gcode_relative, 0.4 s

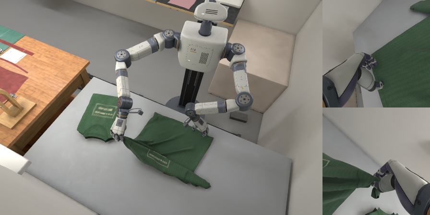R 755 -325 186, 26 0 -97, 97 2 26, 1, tips 13 36 125, 21 52 126, 3 53 126, -13 48 122, -27 49 109. L 498 131 31, 0 0 -100, -25 -97 0, 54, tips 15 -12 124, 21 -82 125, 4 -82 126, -13 -82 122, -28 -84 109. Base. Camera 1175 -4 1299, -53 -12 -84, -27 96 4

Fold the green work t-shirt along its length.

T1 G91 G1 X0.0 Y0.0 Z0.0 A0.0 B0.0 C0.0 S0.0
T2 G91 G1 X-0.1 Y0.6 Z-8.9 A0.0 B0.0 C0.0 S54.2
